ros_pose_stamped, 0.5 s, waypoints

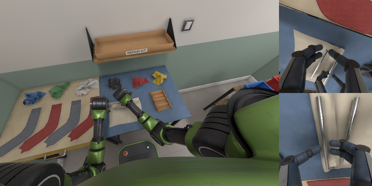R 527 26 812, -1 0 -100, -100 2 1, 18, tips 0 -18 129, 12 17 131, -12 17 131. L 462 161 863, 0 0 -100, 98 21 0, 14, tips 0 16 145, 12 -15 146, -12 -15 147. Base. Camera 100 -15 1604, 51 -12 -85, -23 -97 0
right_pose: {position: {x: 0.5272, y: 0.0265, z: 0.8120}, orientation: {x: 0.699, y: -0.715, z: -0.006, w: 0.004}}
right_gripper: {position: 0.0178}
right_thumb: {thumb_x: 0.0000, thumb_y: -0.0180, thumb_z: 0.1291}
right_index: {index_x: 0.0115, index_y: 0.0169, index_z: 0.1308}
right_middle: {middle_x: -0.0115, middle_y: 0.0169, middle_z: 0.1307}
left_pose: {position: {x: 0.4616, y: 0.1606, z: 0.8630}, orientation: {x: 0.628, y: 0.778, z: 0.000, w: 0.001}}
left_gripper: {position: 0.0143}
left_thumb: {thumb_x: 0.0000, thumb_y: 0.0161, thumb_z: 0.1454}
left_index: {index_x: 0.0115, index_y: -0.0153, index_z: 0.1464}
left_middle: {middle_x: -0.0115, middle_y: -0.0153, middle_z: 0.1468}
base: {forward: 0.0000, left: 0.0000, turn_left: 0.000}

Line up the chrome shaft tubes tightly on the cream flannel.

right_pose: {position: {x: 0.4751, y: 0.0288, z: 0.8165}, orientation: {x: 0.661, y: -0.750, z: -0.009, w: 0.010}}
right_thumb: {thumb_x: 0.0000, thumb_y: -0.0182, thumb_z: 0.1291}
right_index: {index_x: 0.0115, index_y: 0.0172, index_z: 0.1307}
right_middle: {middle_x: -0.0115, middle_y: 0.0173, middle_z: 0.1306}
left_pose: {position: {x: 0.4611, y: 0.1603, z: 0.8636}, orientation: {x: 0.628, y: 0.778, z: 0.000, w: 0.001}}
left_thumb: {thumb_x: 0.0000, thumb_y: 0.0164, thumb_z: 0.1454}
left_index: {index_x: 0.0115, index_y: -0.0161, index_z: 0.1467}
left_middle: {middle_x: -0.0115, middle_y: -0.0155, middle_z: 0.1461}
base: {forward: 0.0004, left: -0.0005, turn_left: 0.000}
